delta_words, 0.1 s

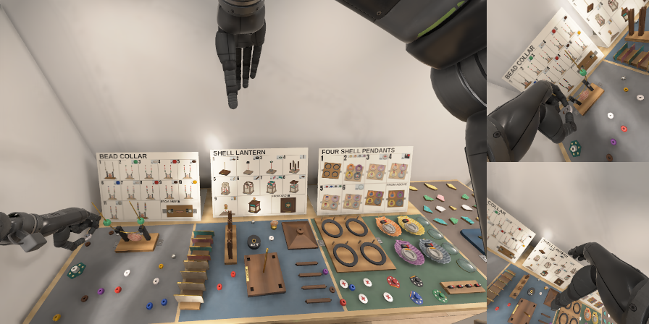R -20 97 354, 0 100 0, -5 0 100, 96, tips 15 -12 123, 21 106 124, 4 106 125, -13 107 122, -28 104 102. L -450 488 280, 0 100 0, -26 0 -96, 5, tips 18 -32 106, 18 -60 108, 7 -44 64, -10 -41 58, -22 -41 53. Base. Head -3 36. Camera 676, 0 60 80, 100 0 0

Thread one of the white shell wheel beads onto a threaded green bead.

R right 0 tipaway 0t500500500 L left 1 up 45 away 29 cw 3 close 5t500498499i501503498m500500500r500500500l500500500 B500500500
